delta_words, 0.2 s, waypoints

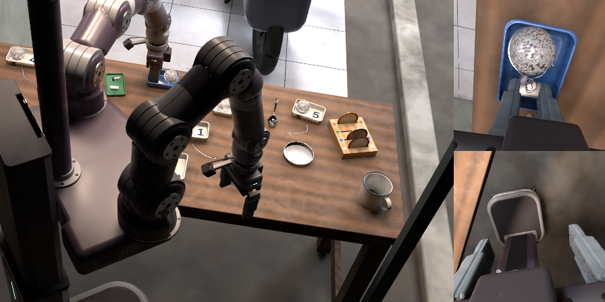R 183 1268 972, 0 100 0, 51 0 -86, 94. L -47 1475 1597, 0 100 1, -6 1 -100, 24. Base. Camera 2302, 9 75 66, 99 -12 0

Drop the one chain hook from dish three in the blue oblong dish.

R right 0 L up 15 near 1 tipaway 0 B500500500
